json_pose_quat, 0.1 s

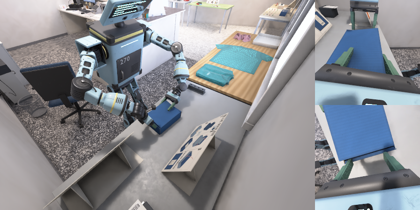R 498 -237 80, 7 43 -90, 98 -20 -2, 90. L 491 -61 89, -9 -92 -38, -98 16 -15, 80. Base. Camera 929 -694 860, -45 56 -70, 78 62 -1
{"right": {"position": [0.498, -0.237, 0.080], "rotation": [0.149, -0.757, -0.614, -0.168], "gripper": 0.090}, "left": {"position": [0.491, -0.061, 0.089], "rotation": [0.381, 0.505, -0.659, 0.407], "gripper": 0.080}, "base": [0.000, 0.000, 0.000]}

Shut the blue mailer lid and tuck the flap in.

{"right": {"position": [0.499, -0.238, 0.072], "rotation": [0.140, -0.757, -0.615, -0.170]}, "left": {"position": [0.481, -0.061, 0.070], "rotation": [0.403, 0.523, -0.666, 0.348], "gripper": 0.070}}
